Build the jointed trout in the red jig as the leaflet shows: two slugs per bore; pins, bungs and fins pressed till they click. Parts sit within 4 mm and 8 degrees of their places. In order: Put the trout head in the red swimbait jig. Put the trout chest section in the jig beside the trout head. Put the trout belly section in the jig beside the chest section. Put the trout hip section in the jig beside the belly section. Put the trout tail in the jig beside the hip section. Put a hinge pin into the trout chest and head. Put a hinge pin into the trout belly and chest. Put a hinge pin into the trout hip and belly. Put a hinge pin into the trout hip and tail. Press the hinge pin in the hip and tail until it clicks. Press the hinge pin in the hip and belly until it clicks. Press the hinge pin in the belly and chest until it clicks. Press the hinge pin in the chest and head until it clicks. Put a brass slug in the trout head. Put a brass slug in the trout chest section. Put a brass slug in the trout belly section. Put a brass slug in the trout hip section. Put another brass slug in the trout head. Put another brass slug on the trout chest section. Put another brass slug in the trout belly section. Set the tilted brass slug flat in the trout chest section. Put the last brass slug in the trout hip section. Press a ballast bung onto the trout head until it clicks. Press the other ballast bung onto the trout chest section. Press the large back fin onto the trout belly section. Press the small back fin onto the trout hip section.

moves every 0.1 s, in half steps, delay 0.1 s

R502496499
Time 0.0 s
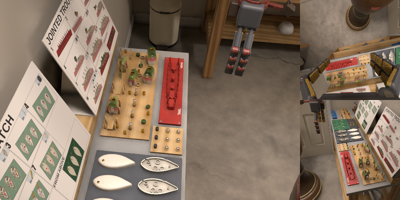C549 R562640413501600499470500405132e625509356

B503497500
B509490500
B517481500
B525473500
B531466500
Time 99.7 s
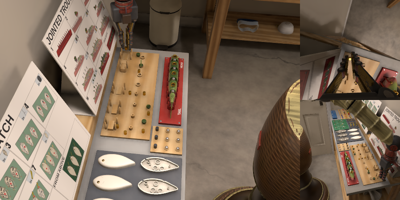C549 R484697498501600500597499524009e553570439

R568444465500504500500
R586456457
R596466453499506498500
R600472452497506497500
R600476452497506497500
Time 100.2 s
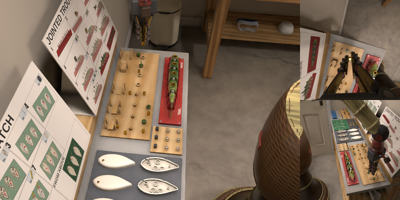C549 R502686489499600501598500520009e564551433

R594480454
R588488456499504498500
R572500464499504498500
R550514474
R527522486499502498500
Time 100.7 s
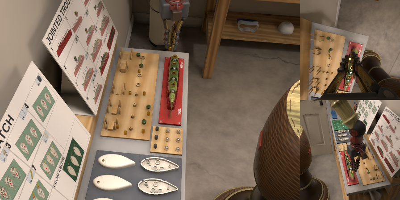C549 R526682477500600500599500516009e578537426

R511526494
R503522497
R501514497
R501506497
R503506497
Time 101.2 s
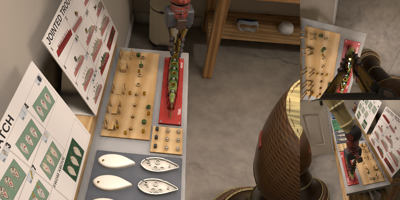C549 R529689476501600499599499515009e577539428

R503508497
hold
hold
hold
R502508495500500500510
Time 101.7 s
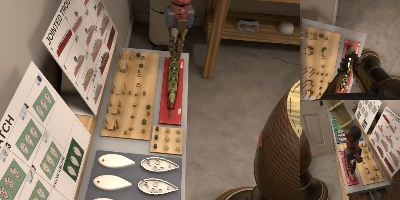C549 R529689476500600500599500515009e577539428

R502508495500500500508
hold
hold
hold
hold
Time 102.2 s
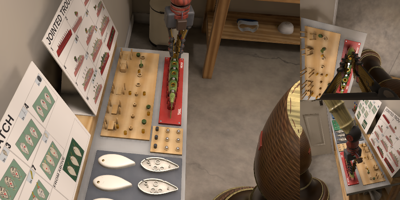C549 R529691476501600499599499515017e576540428

R502486493
R499474490500504500500
R486468478500510500500
R468468458500518500500
R451482439500526500500
